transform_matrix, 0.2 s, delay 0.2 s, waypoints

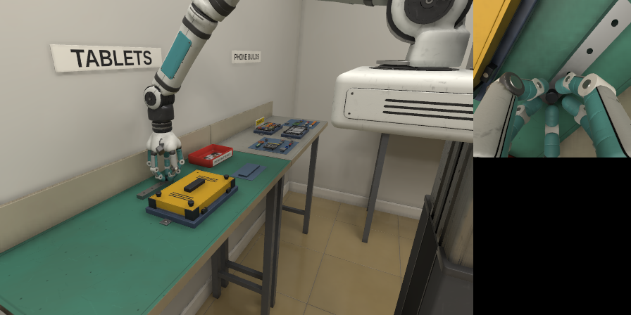R 685 6 31, 0 0 -100, 95 -31 0, 25, tips 0 -20 147, 19 -6 147, 12 17 147, -12 16 147, -19 -6 147. Base. Camera 105 640 401, 43 -83 -35, -89 -46 1
matrix: 0.309 0.951 -0.003 0.685 0.951 -0.309 -0.001 0.006 -0.001 -0.002 -1.000 0.031; gripper: 0.025; thumb: 0.000 -0.020 0.147; index: 0.019 -0.006 0.147; middle: 0.012 0.017 0.147; ring: -0.012 0.016 0.147; little: -0.019 -0.006 0.147
base: 0.000 0.000 0.000

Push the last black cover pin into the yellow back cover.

matrix: 0.308 0.951 0.001 0.686 0.951 -0.308 0.002 0.006 0.003 0.000 -1.000 0.027; gripper: 0.000; thumb: 0.000 -0.012 0.147; index: 0.011 -0.003 0.147; middle: 0.006 0.009 0.147; ring: -0.006 0.008 0.147; little: -0.011 -0.004 0.147
